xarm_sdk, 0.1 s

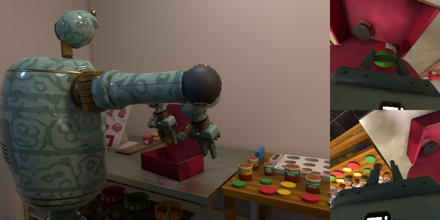R 448 -299 985, 41 8 -91, -11 99 4, 30. L 484 -24 978, 34 3 -94, -12 99 -1, 54. Base. Camera -266 -974 1273, 60 79 -12, 79 -61 -4
right.set_servo_cartesian([447.5, -299.4, 984.9, 177.6, 24.8, -174.8])
right.set_gripper_position(233)
left.set_servo_cartesian([483.8, -23.9, 978.1, -179.1, 20.0, -173.1])
left.set_gripper_position(421)
base.move(0.0, 0.0, 0.0)

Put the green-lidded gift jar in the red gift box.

right.set_servo_cartesian([447.4, -299.1, 985.0, 177.6, 24.8, -174.8])
left.set_servo_cartesian([484.2, -24.1, 942.6, -179.2, 20.0, -173.1])
left.set_gripper_position(337)
